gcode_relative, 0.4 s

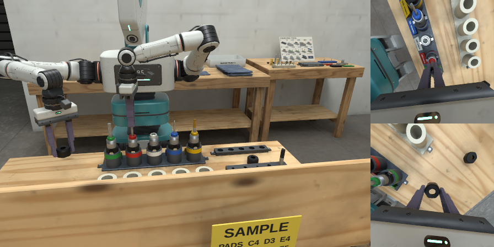R 432 -274 136, 0 0 -100, 53 -84 0, 50. L 334 -33 190, 0 0 -100, 99 -14 0, 9. Base. Camera 1347 31 611, -91 14 -39, 14 99 1

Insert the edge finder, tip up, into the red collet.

T1 G91 G1 X0.0 Y0.0 Z0.0 A0.0 B0.0 C0.0 S39.5
T2 G91 G1 X0.3 Y0.7 Z-27.2 A0.0 B0.0 C0.0 S0.2
